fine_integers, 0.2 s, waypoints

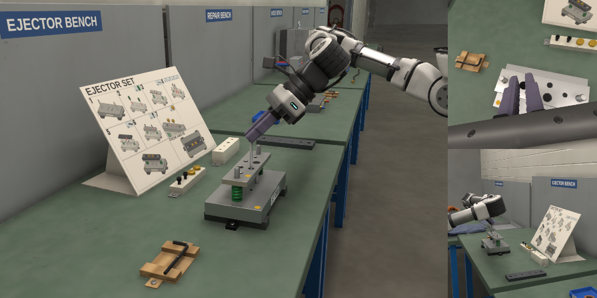R 581 409 181, 57 43 -70, 61 -79 1, 10. Base. Camera 158 1130 435, 54 -78 -32, -83 -56 -2
58070,40933,18061,-25416,-8723,-10813,1042,0,0,0

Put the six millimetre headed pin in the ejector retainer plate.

58070,40933,17561,-25419,-8720,-10804,0,5,18,1
